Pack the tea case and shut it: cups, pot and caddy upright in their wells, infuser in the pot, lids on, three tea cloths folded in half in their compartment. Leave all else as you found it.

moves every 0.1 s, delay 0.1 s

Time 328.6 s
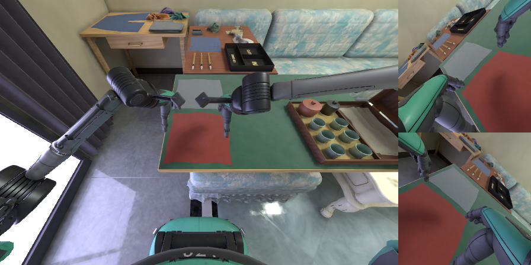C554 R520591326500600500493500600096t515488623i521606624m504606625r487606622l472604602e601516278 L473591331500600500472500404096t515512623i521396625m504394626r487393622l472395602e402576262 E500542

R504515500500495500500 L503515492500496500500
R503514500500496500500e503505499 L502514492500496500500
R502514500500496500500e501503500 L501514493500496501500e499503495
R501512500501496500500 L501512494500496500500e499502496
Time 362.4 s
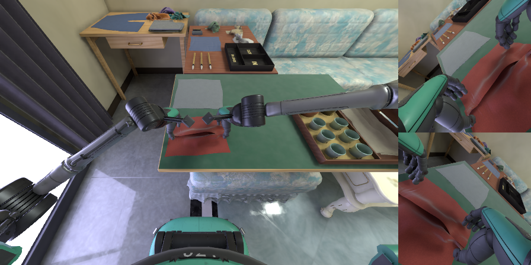C554 R521605329500600499483501598059t515510624i521584625m504584625r488584622l472587609e601523279 L474605327500600500482500402054t515487625i521419626m504418625r487419621l472415609e402581257 E500542

R501500505t500482499i500517499m500518500r500515499l500513495e496495502 L499500503498500500500t500518500i500482500m500482500r500481500l500489496
R501500505498500499500r500511499e495495503 L500500503t500515499i500486499m500486500r500488500l499488495
R500500504r500508500l499507497 L500500503499500500500r500491500l499490496
R500501504498500500500t500498500 L499501503498500500500
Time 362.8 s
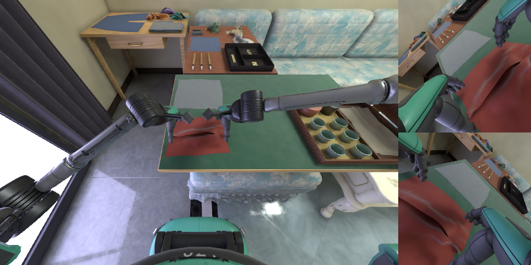C554 R521605330501600496483504598096t515490623i521603625m504604625r488602621l472600605e600521280 L474605329500600497482497402096t515509624i521397625m504398626r487399622l472400605e403580258 E500542

R500501504 L499500503498499500500
R500500502 Lm500499500
L500500500
L500500500
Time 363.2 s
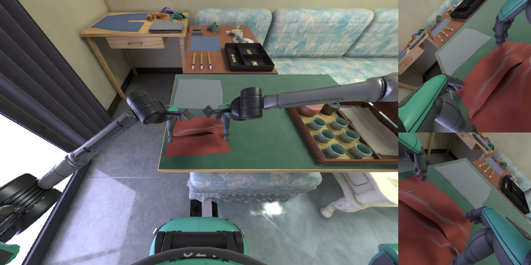C554 R521605332501600495483505598096t515489623i521604625m504605625r488605622l472603603e599521280 L474605330500600495483495402096t515510624i521396625m504396626r487395622l472399604e404580259 E500542

R500500500
hold
R500503501 L500502502
R500506502 L500504504
R500507502 L500506503
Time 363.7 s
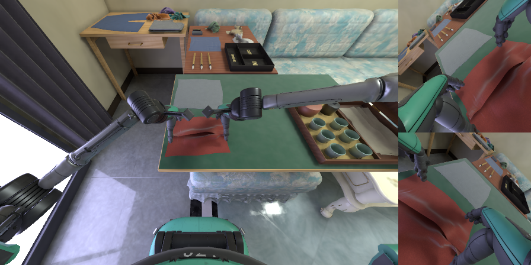C554 R521606332501600495483505598096t515489624i521604625m504605625r488605622l472603603e599522281 L474606330500600495483495402096t515510623i521396625m504396626r487395622l472399604e404580259 E500542

R500506501 L500507501
R500506500 L500506500
R500506500 L500505500
R500504500 L500505500
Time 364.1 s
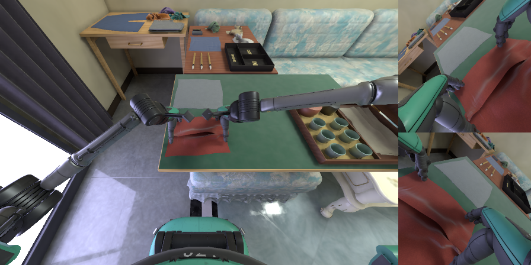C554 R521609332501600495483505598096t515489624i521604625m504605625r488605622l472603603e599523281 L474608331500600495483495402096t515510623i521396625m504396626r487395622l472399604e404581259 E500542

R500503500 L500504500
R500502500 L500502500
L500501500
hold
R501501500
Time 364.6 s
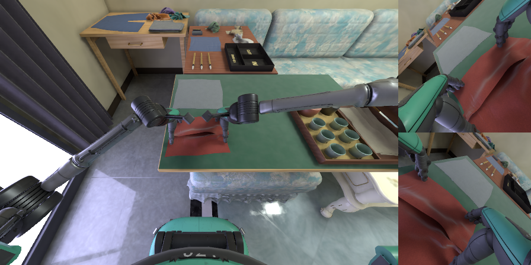C554 R521610333501600495483505598096t515489624i521604625m504605625r488605622l472603603e598524282 L474610331500600496483496401096t515510623i521396625m504396625r487395622l472399604e404581258 E500542

Rm500500501
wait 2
R500501501 L500501501
R500501502 L500501502
R500501503 L500500504
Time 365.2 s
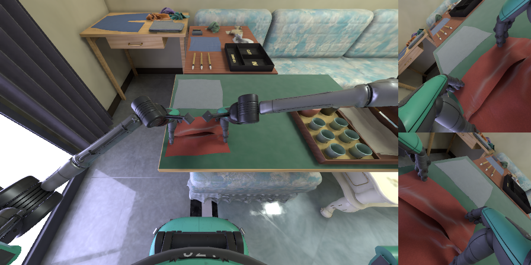C554 R521610333501600495483505598096t515489624i521604625m504604626r488605622l472603603e598524282 L474610331500600496483496401096t515510623i521396625m504396625r487395622l472399604e404581259 E500542

R500501505 L500500506m500499499
R500501507 L500501507
R501501507m500503499 L500501508
R501501507m500505499 L500500508m500497500
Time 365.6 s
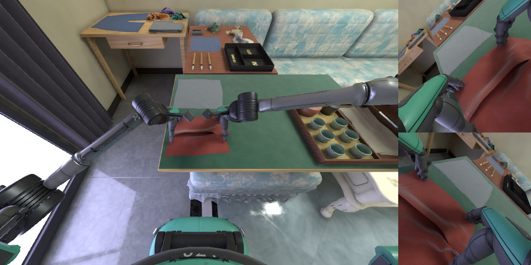C554 R521610335501600495483505598096t515489624i521604625m504601626r488605622l472603603e598524282 L474610334500600496483496402096t515510623i521396625m504398625r487395622l472399604e405581260 E500542

R500501507 L500500508
R499501507m500505499 L500500507m500497500
R500501507m500505499 L500500507
R500501506 L500500507m500497500
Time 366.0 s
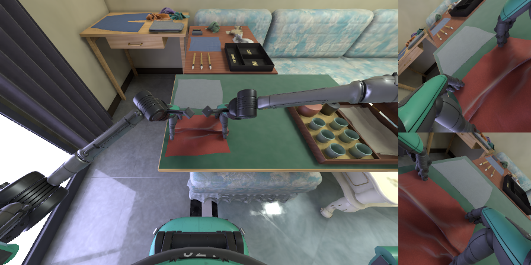C554 R521610338501600495483505598096t515489624i521604625m504603625r488605622l472603603e597524283 L474610337500600495483495401096t515510623i521396625m504396625r487395622l472399604e406581261 E500542

R500501505m499504500 L500500506
R500501505 L501500505
R500501504 L501500504
hold
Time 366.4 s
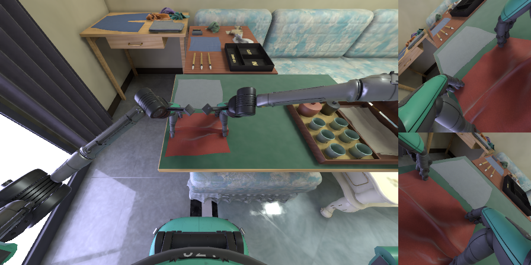C554 R521610340501600495483505598096t515489624i521604625m504605625r488605622l472603603e596524284 L474610339500600495483495401096t515510623i521396625m504394625r487395622l472398604e407581262 E500542

R501501501 Lm500500501
hold
Rm500503500 Lm500501500
R500500500
R500498500501500500500 L500499500502500500500
R500495499503500500500 L500496499504500500500
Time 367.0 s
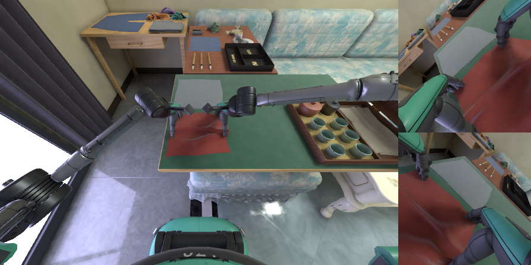C554 R521610340501600495483505598096t515489624i521604625m504606625r488605622l472603603e596524283 L474610339500600496483496401096t515510623i521396625m504395625r487395622l472398604e407581263 E500542

R499494494505500501500m500499500 L500495496505500499500
R498495490506500501500m500497500 L500496492505500499500
R498499487505500501500 L500499491505500499500
R498502488505500501500 L501501492505500499500
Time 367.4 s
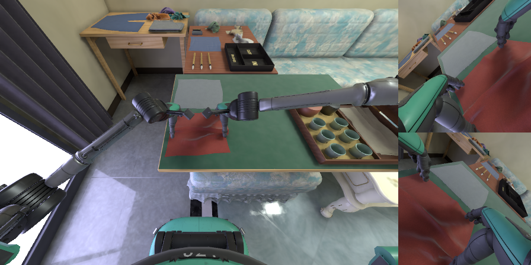C554 R521608337499600503483497598096t515489624i521604625m504605625r488605622l472603603e598525282 L474608337501600503483503401096t515510623i521396625m504395625r487395622l472398604e405581260 E500542

R499504493 L501503495
R499504497 L501504498501500500500
R499504500 L500503500
R500503500 L500502500
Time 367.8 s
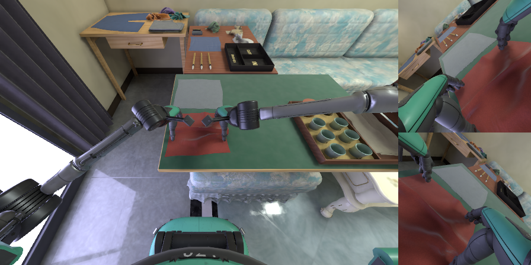C554 R520610335499600506483494598096t515489624i521604625m504605625r488605622l472603603e599526281 L474609336501600507483507402096t515510623i521396625m504395625r487395622l472398604e404582257 E500542

R500501499
R500500497
R500501496e500497500
R500501495
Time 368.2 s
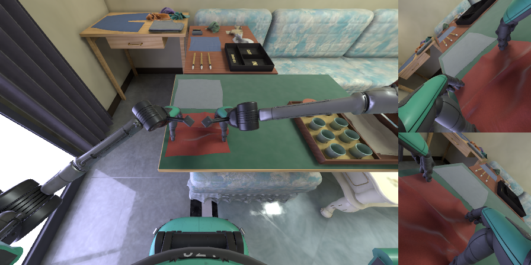C554 R520610334499600506483494598096t515490624i521604625m504605625r488605622l472603603e599527281 L474610336501600507483507402096t515510623i521396625m504395625r487395622l472398604e404582257 E500542

R500500493
R500500492
R500501492
R500501493t501498499
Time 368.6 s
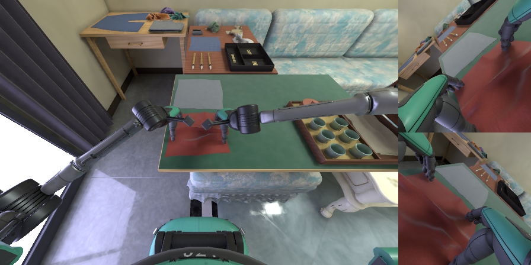C554 R520610332499600506483494598096t514491624i521604625m504605625r488605622l472603603e600526281 L474610336501600507483507402096t515510623i521396625m504395625r487395622l472398604e404582257 E500542

R500501492t501497499
R500501492t502497499
R500500494
R500500495t502497499
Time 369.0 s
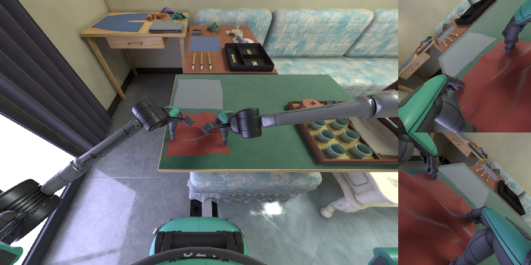C554 R520610329499600506483494598096t515491624i521604625m504605625r488605622l472603603e601526280 L474610336501600507483507402096t515510623i521396625m504395625r487395622l472398604e404582257 E500542

Lt501500500
hold
R500500499
hold
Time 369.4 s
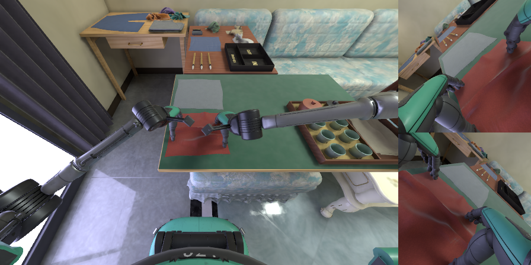C554 R520610328499600506483494598096t516489623i521604625m504605625r488605622l472603603e601526280 L474610336501600507483507402096t515511623i521396625m504395625r487395622l472398604e404582257 E500542

R500500500t500499499
hold
Rt500500499 Lt500500499
Rt500502500 Lt500499499
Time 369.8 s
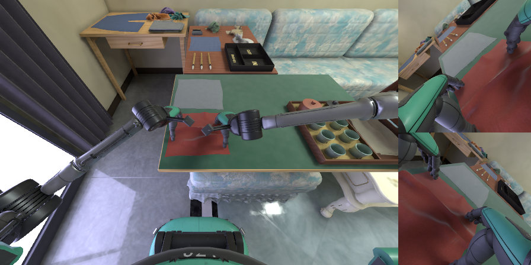C554 R520610328499600506483494598096t516488622i521604625m504605625r488605622l472603603e601527280 L474610336501600507483507402096t515511623i521396625m504395625r487395622l472398604e404582257 E500542

Rt499502501
Rt499501502 Lt500500501
hold
hold
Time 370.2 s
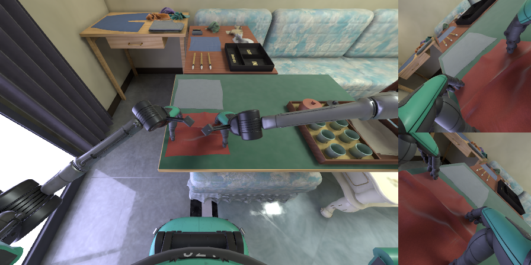C554 R520610328499600506483494598096t516490623i521604625m504605625r488605622l472603603e601527280 L474610336501600507483507402096t515510623i521396625m504395625r487395622l472398604e404582257 E500542

R500497499 L500496499
R500494499t499505501i500494501m500497500r500498500 L500492498t500495501i500503501m500503500r500502500l500503501
R500492499t500511501i500489501m500491500r500492500l501495502 L500489497t500489501i500508501m500509500r500508500l500507503
R500492498t500513500i500486500m500487500r500489500l501493504 L499489496t500487500i500511500m500512500r500511500l500511505
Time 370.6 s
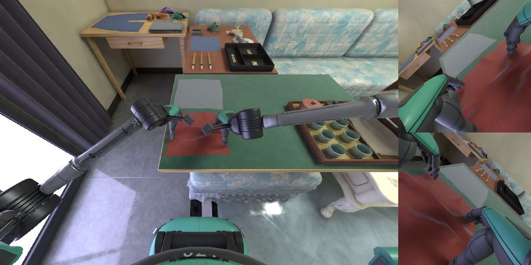C554 R520609328499600506483494598096t515491624i521602625m504604625r488605622l472603603e601526280 L474608335501600507483507402096t515509624i521397625m504396625r487395622l472399604e404582257 E500542

R500492497t500511500i500489500m500488500r500489500 L499491494t500490499i500510499m500512500r500511500l500512503
R500493496499500500500t500509500i500489500m500488500r500489500l500494503 L500493491498500500500t500491499i500509499m500512500r500511500l500513501
R500494495498500499500t500512500i500487500m500488500r500489500l500493503 L500496489497500500500t500488500i500511500m500512500r500512500l500511500
R501494494497500499500t500513500i500488500m500488500r500489500l500492503 L500498488497501501500t500486500i500513500m500512500r500512500l500503500
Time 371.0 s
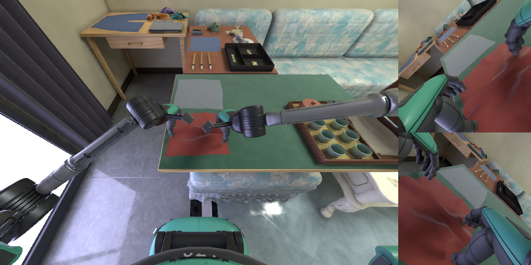C554 R520606326499600505483495598064t515507625i521585626m504587625r488590622l472595607e602525279 L474604332501600505483505402066t515493624i521412625m504412625r487411622l473418609e403581257 E500542

R501496492496500500500t500510500i500495500m500489500r500489500l500490502 L499500487497500501500t500494500i500512500m500511500r500512500l500503500e495497499
R501499491495500500500t500502500i500497500m500495500r500495500l500488500 L499500487497500501500t500497500i500501500m500501500r500506500l500499500
R501501491495499499500t500502500i500498500m500497500r500495500l500490500 L499500487496500501500t500501500i500501500m500501500r500501500l500501500
R501501492495500499500m501500500r500496500l500494499 L500501487496500500500t499497500i500503500m500503500r500502500l500501500
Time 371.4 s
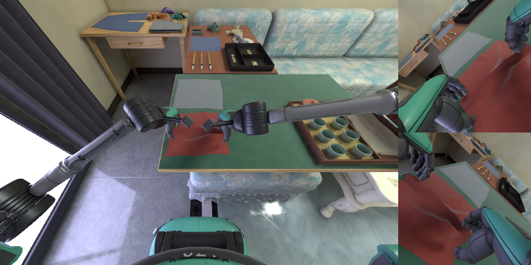C554 R521605323500600500483500598043t515518625i521576625m504576625r488579622l472583610e603523278 L474604327500600502483502401046t516484624i521423625m504423625r487423622l473422609e401580256 E500542

R501501492496500499500t500506499i500495500m500498500 L499501487497500500500t500498500i500502500m500502500l500502500
R500502492496500499500t500500499i500499500m499500500l500499500 L499500487497500501500t500492500i500504500m500503500
R500503494497500499500t500500499i500501500m499499500 L500500487496500501500t500499500i501500500m499500500
R500504495497500500500t500498500 L500501488496500501500t500495500i500503500m500502500
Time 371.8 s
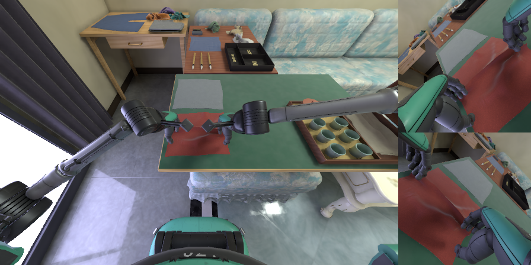C554 R521605319501600494483506598037t515521624i521572625m504575625r488575622l472577609e603522278 L474604322500600497483497401042t515481624i521424625m504424625r487425622l473423609e400580255 E500542

R501505497 L500503490497500500500t500502500i500501500m500501500
R501505499 L499505492498500500500
R500504499 L499505495i500499500
R500504500 L500506498
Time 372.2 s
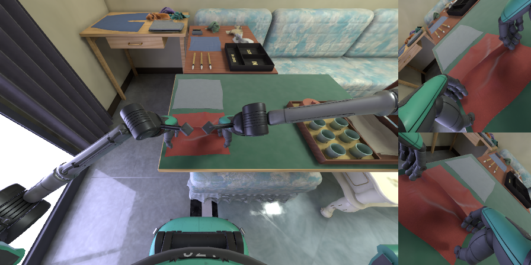C554 R522607318501600491483509598041t515519624i521574625m504574625r488575622l472577609e603523278 L473606317499600492483492402039t515480624i521427625m504426625r487425622l473423609e400581254 E500542

R500505500 L501506499
R500506500 L500507500
R500507499m501503501 L500507500
R501506500m501504502 L500506500
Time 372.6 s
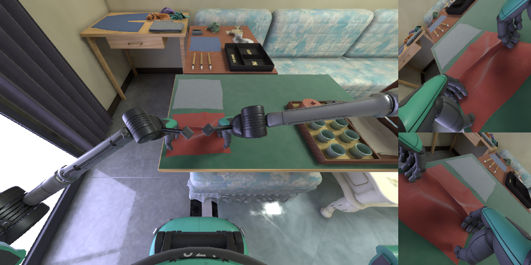C554 R521609318501600491482509598039t515519624i521574625m504571624r488575622l472577609e602524279 L473608317499600492483492402040t515481624i521426625m504426625r487425622l473423609e399581253 E500542

R501504500m501504502 L500503500
Rm500503501 L500501500
Rm500504501
R500502500
hold
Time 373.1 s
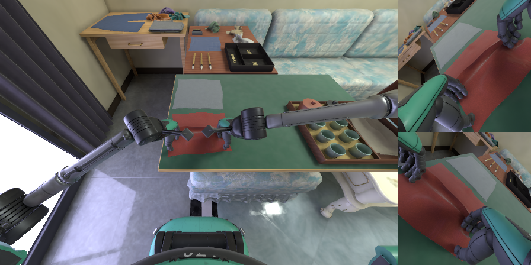C554 R521610318501600492482509598040t515519624i521574625m504573625r488575622l472577609e602525279 L473610316499600492483492402040t515481624i521426625m504426625r487425622l473423609e399582252 E500542

R500501501m500504502 L500501501
R500501502m500505502 L500500503
R500502504 L500500504
R500502505m499506502e497497502 L500500506m500498501
R500501506i501500500 L500500507
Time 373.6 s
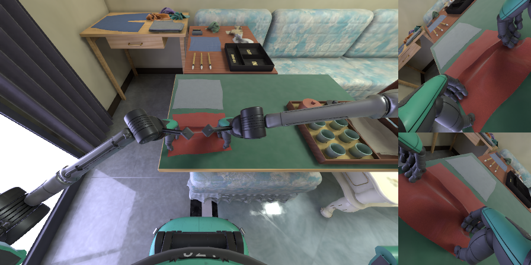C554 R521610319501600491482509598039t515519624i521574625m504572625r488575622l472577609e602525279 L473610317499600492483492402039t515481624i521426625m504427625r487425622l473423609e400582253 E500542

R501501507i501501500m499508502 L500501508
R501502507 L500501507
R501502507i500501500m500508501 L500501507m499497501
R500502506m500509501 L500501506m499496501
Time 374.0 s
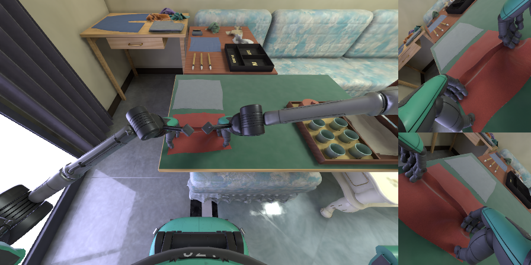C554 R521610321501600491483509598039t515519624i522573625m504572625r488575622l472577609e601524280 L473610320499600492483492402039t515481624i521426625m504427625r487425622l473423609e401582254 E500542

R500501505i500502500m500509502 L500501506
R501501504
Rm500507502 L500501503m500495501
Li501498501m500495501
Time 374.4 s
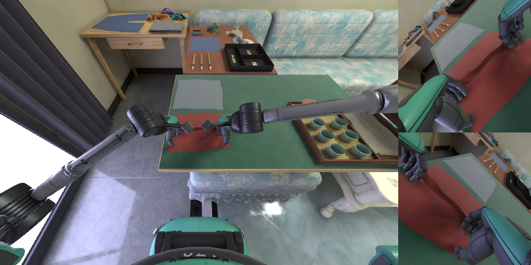C554 R521610323501600491482509598041t515519624i521574625m504575625r488574622l472577609e601524280 L473610322499600492483492402039t515481624i521427625m504427625r487425622l473423609e401582255 E500542

Ri499501500 Lm500495501
Lm500495501
L500501501i500497500
Ri500501501
R500501502m499506502 L500500501
R500498502 L500497501
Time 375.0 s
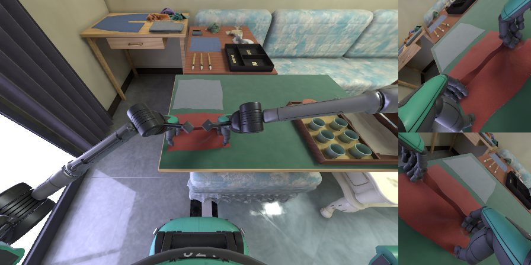C554 R521610323501600491482509598041t515519624i521575625m504575625r488574622l472577609e601524280 L473610322499600492483492402040t515481624i521426625m504425625r487425622l473423609e401582255 E500542

R500494501 L500493501i500498500
R501491500 L500490500i500501500m501500500
R500490500i500499499m500499500 L500489499m500503499
R500490501m501495499 L500489500
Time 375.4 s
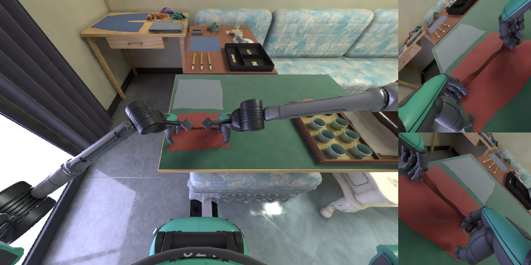C554 R521609323501600491483509598044t515519624i521575626m503580627r488574622l472577609e601523279 L473608322499600492483492402043t515481624i521424625m504422626r487425622l473423609e402581255 E500542

R500490502m501494498 L500490503
R500492504501500500500 L500492507501500500500m500501500
R500493506 L500494511502500500500
R500494509502500500500 L501496513502500500500
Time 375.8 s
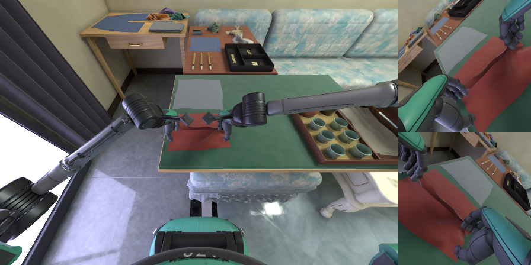C554 R521604324501600492483508598041t515519624i521574625m504575625r488574622l472577609e602521279 L473603324499600493483493402041t515481624i521425625m504425625r487425622l473423609e402580258 E500542

R500496510503500500500 L501498513502500499500
R500498511503500500500 L501500513503500499500
R500499512503500501500 L501500514503500500500
R500499513503500501500 L500499514503500500500
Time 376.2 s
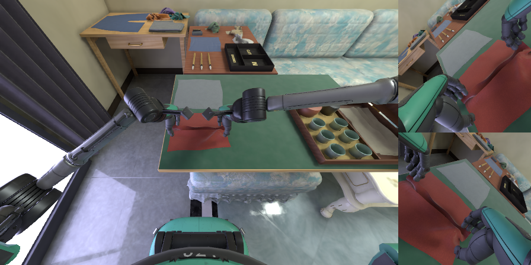C554 R521603327501600495483506598041t515519624i521574625m504575625r488574622l472577609e601521279 L474602329500600495483495402041t515481624i521425625m504425625r487425622l473423609e404580259 E500542

R500499513503500500500 L500499513503500499500
R500499511503500500500 L501499512503500499500
R500499510 L501499511
R500500506501500501500 L501499507501500500500
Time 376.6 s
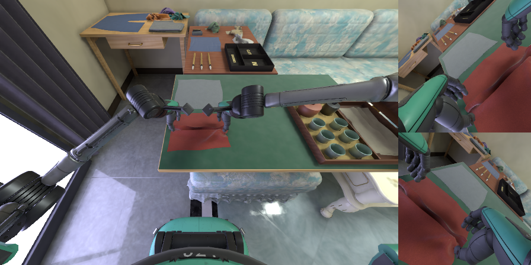C554 R521602333501600499482501598041t515519624i521574625m504575625r488574622l472577609e600522280 L474602335500600500483500401041t515481624i521425625m504425625r487425622l473423609e405580261 E500542

L500500502
hold
R500499499
hold
